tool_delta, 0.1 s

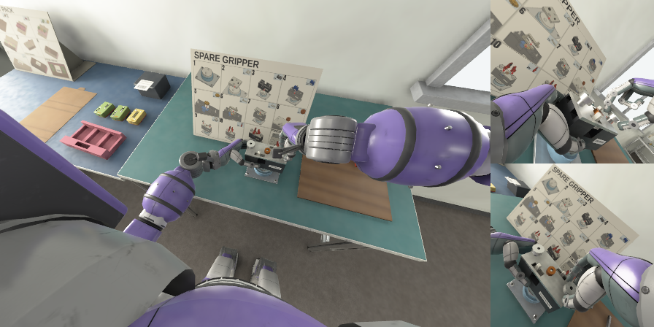R 121 414 269, 1 100 0, -4 0 100, 25, tips 15 26 124, 23 66 125, 6 67 125, -11 42 57. L 47 482 292, 94 19 -29, -29 0 -96, 50, tips 15 -14 124, 22 -79 126, 4 -79 125, -12 -79 122. Base. Head 15 61. Camera 1402, 0 87 48, 100 0 0

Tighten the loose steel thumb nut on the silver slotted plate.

R500500499500501448500t500500500i500500500m500500500r501499505 L498500500500500500485t500463490i499521496m500511497r500504500 B500500500
